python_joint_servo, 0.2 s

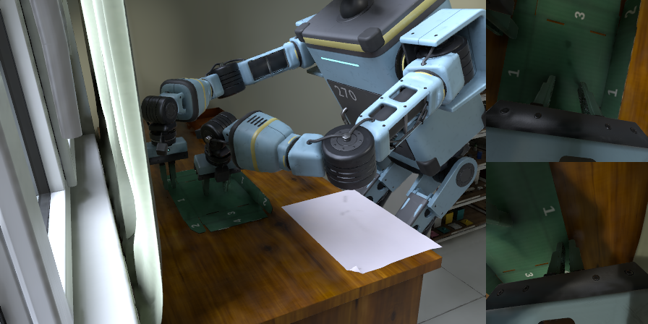R joints 107 8 -77 51 71 -89 -48, 649 -87 26, 1 0 -100, 100 -1 1, 9. L joints 97 19 -75 85 79 -71 -31, 540 -18 17, 0 -44 -90, -100 1 0, 43. Torso joints 341. Base. Camera 807 927 492, -32 -87 -38, -93 37 -6
right.servo_j([1.867, 0.139, -1.338, 0.894, 1.243, -1.556, -0.835])
right.gripper.move(0.009)
left.servo_j([1.686, 0.325, -1.301, 1.476, 1.370, -1.248, -0.534])
left.gripper.move(0.043)
torso.move(0.341)
base.move(0.000, 0.000, 0.000)

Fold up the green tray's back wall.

right.servo_j([1.880, 0.088, -1.336, 0.771, 1.223, -1.514, -0.900])
right.gripper.move(0.000)
left.servo_j([1.672, 0.319, -1.315, 1.463, 1.358, -1.237, -0.543])
left.gripper.move(0.044)
